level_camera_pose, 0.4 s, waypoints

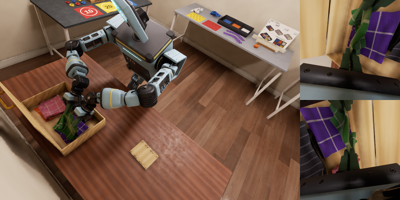R -349 894 567, -35 75 -55, -48 -65 -59, 3. L -280 899 487, -49 75 -44, 48 65 58, 4. Base. Camera 1005, 15 76 63, 98 -19 0
R413724392465575445452435441003 L430725372451575456548565558004 B500500500

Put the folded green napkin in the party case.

R414726393466578448450438439004 L431726373453578459550562560006
